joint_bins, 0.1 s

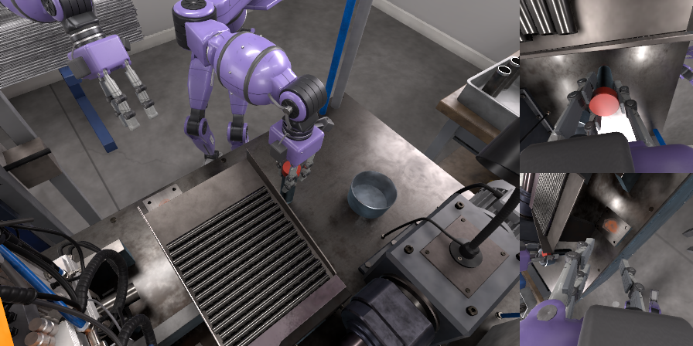R joints 119 68 -69 104 -87 65 -93, 657 -16 236, 36 41 -84, -26 -82 -52, 56. L joints 128 8 105 76 86 92 84, 673 356 118, 0 0 -100, -64 -77 0, 32. Torso joints 392. Camera 1138 335 775, -57 -6 -82, -15 99 3

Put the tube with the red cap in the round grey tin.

128 128 128 128 128 128 128 112 129 134 126 124 126 131 129 0 128
